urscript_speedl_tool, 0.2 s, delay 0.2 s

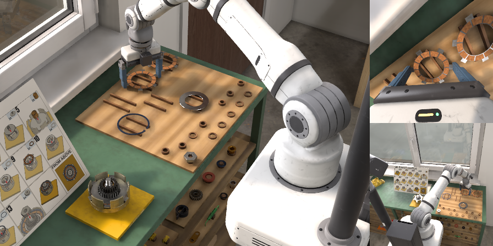R -110 1166 1526, -1 100 -1, 88 1 48, 107. Base. Camera 1192, 1 66 75, 100 -2 0

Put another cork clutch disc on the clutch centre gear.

speedl(in_tool([-0.120, -0.086, -0.092, 0.00, 0.00, 0.00]), a=5)
rq_move(21)
set_base([0.000, 0.000, 0.00])
